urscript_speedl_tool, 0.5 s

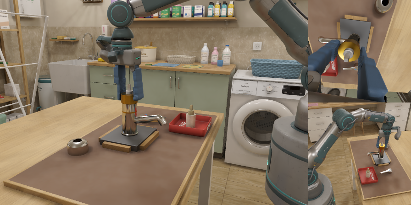R -98 195 793, 0 100 0, -84 0 54, 51. Camera 354, 0 26 96, 100 -1 0

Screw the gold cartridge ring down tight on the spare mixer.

speedl(in_tool([-0.010, 0.000, 0.000, 0.00, 0.00, 0.41]), a=5)
rq_move(137)
